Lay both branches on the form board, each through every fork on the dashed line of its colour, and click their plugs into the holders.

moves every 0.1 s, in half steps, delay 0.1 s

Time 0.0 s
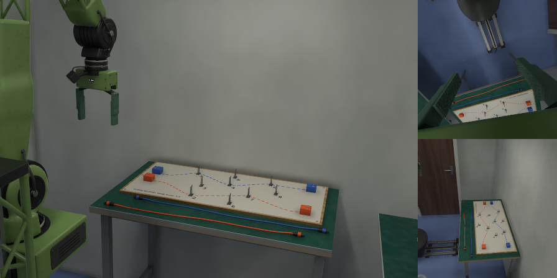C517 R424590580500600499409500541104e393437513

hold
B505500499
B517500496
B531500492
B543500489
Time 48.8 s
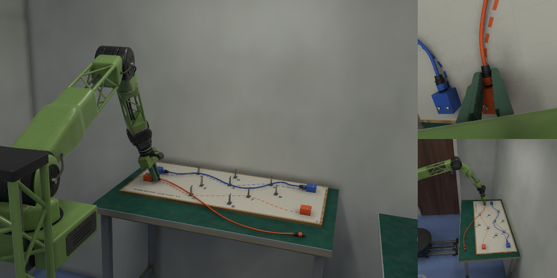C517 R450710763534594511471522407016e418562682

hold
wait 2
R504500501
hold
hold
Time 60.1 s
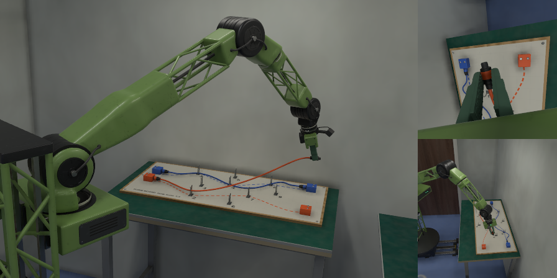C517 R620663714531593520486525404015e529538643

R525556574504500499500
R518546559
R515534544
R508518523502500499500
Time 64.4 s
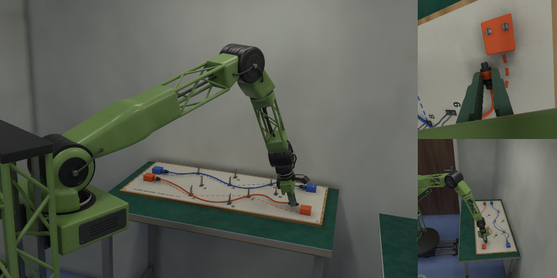C517 R598709700532594512474521406015e530553651

R494506477
hold
hold
hold
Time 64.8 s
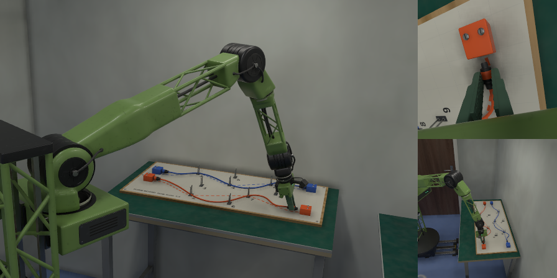C517 R597710696532595508470518406015e531553650

R507502498
R512502495
R514500496
R511498497
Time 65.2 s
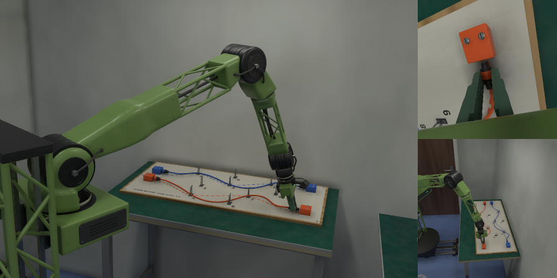C517 R599710695531595508470518406015e532553649

R511500497
R514500496
R516500496
R518500497
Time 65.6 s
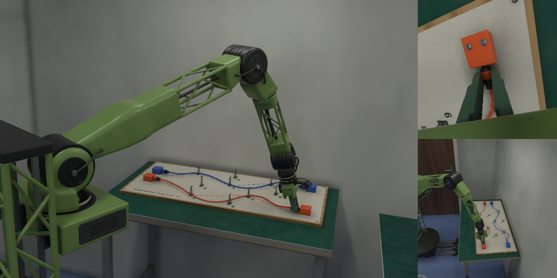C517 R601710695531595508471518406015e533554649

R518500497
R518500497
hold
hold
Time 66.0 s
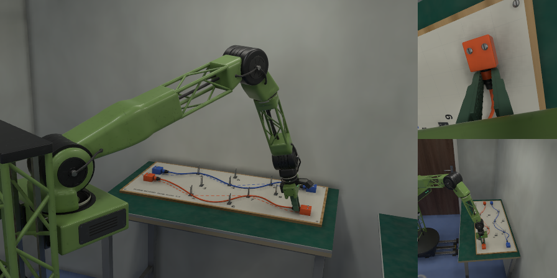C517 R602710694530595508471518406015e533554648

R508500500
R504500501
R502500501
R500500500
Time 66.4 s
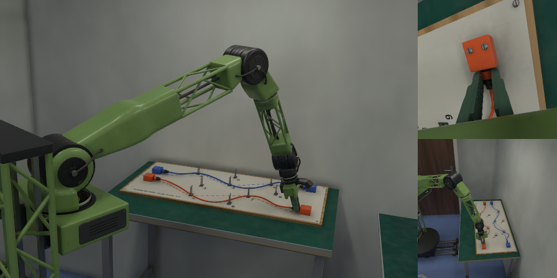C517 R602710694531595508471518406015e533554648

R500500500
hold
hold
R500500500498500499512
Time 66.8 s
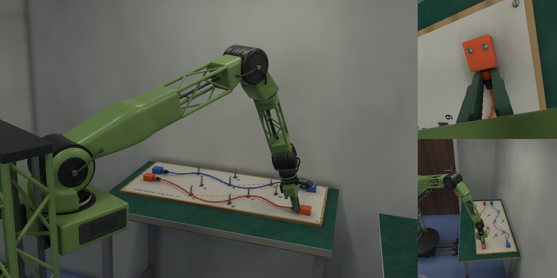C517 R602710695531595508470518406015e533554648

hold
hold
hold
R494486498500500500508
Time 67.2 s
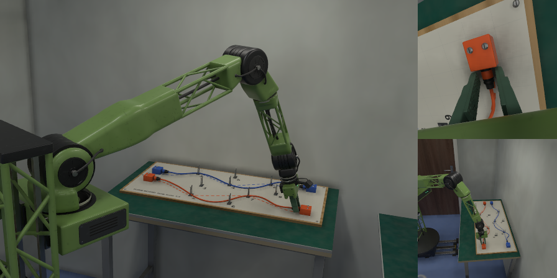C517 R602710695532595508471517406027e533554649

R487460496
R479434486500500500515
R472418473
R469418456500500500521
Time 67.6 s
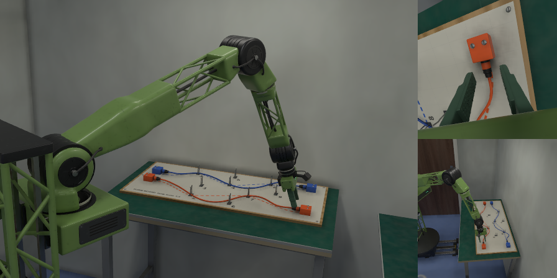C517 R598700692532595508471518406048e530546647

R469422441
R474432430499500502520
R475442426
R479452434500500500512
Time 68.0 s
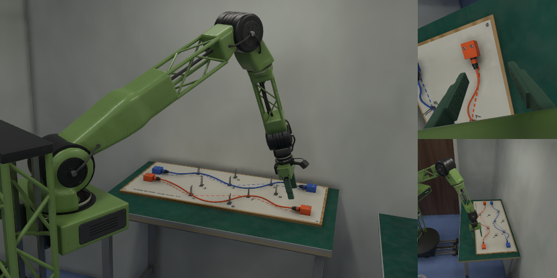C517 R591682677532595508471518406077e525522635

R483464449
R488480468
R496492484
hold
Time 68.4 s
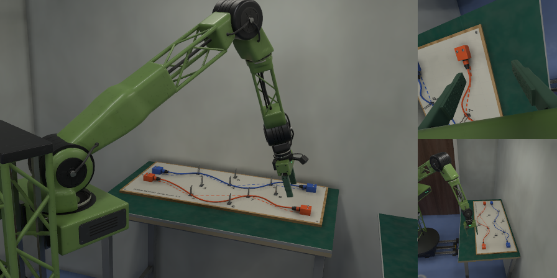C517 R588676670532594509471518406083e523516631

hold
hold
hold
hold
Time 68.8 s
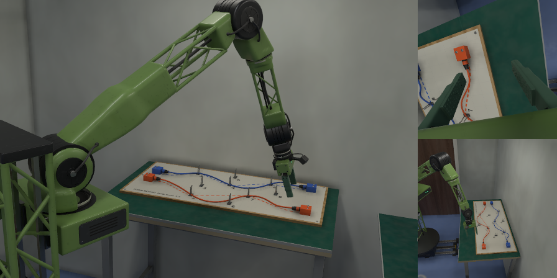C517 R588676669532594508471518406083e523515630

hold
hold
hold
hold
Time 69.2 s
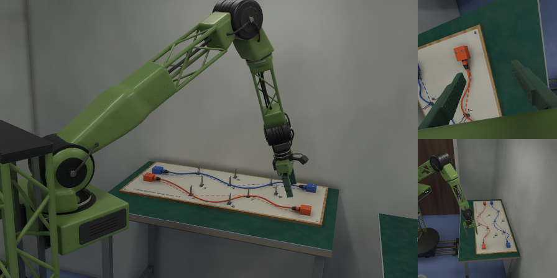C517 R588676669532594508471518406083e523516630

hold
hold
hold
hold
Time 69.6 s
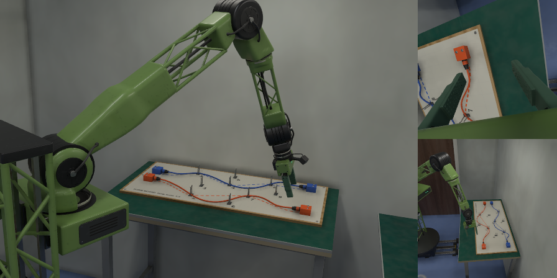C517 R588676669532594508471518406083e523516630

done
